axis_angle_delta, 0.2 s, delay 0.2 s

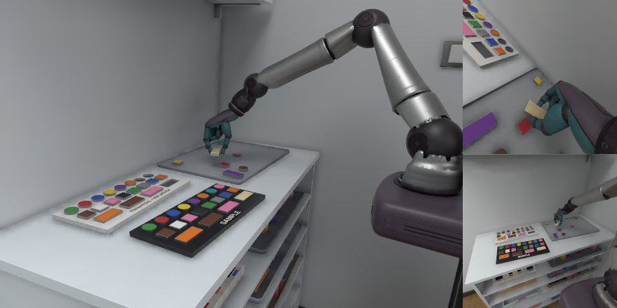R 662 -16 61, 0 0 -100, 92 40 0, 13, tips 15 27 124, 15 65 125, 7 45 63, -10 42 56, -22 42 51. Base. Camera 36 931 362, 50 -83 -27, -85 -53 5

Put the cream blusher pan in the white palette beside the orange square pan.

position: -0.3 11.4 0.1; rotation: 0.04 -0.03 -1.00 6.7; gripper: 0.0; thumb: 0.1 1.2 -0.3; index: 0.2 -1.2 -0.3; ring: 0.0 0.0 0.0; little: 0.1 -0.1 0.0
base: 0.0 0.0 0.0
